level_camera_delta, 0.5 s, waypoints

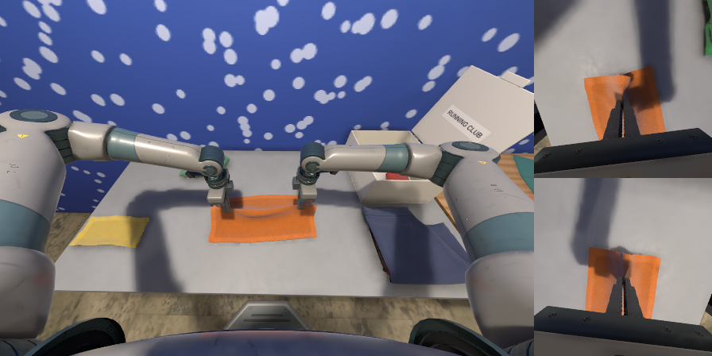R 133 611 386, 0 100 0, 0 0 -100, 5. L -159 612 371, 0 100 0, 1 0 100, 5. Base. Head 0 49. Camera 691, 0 75 66, 100 0 0

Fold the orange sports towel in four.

R500455524500493500495 L501454532500493500495 B500500500 E500500
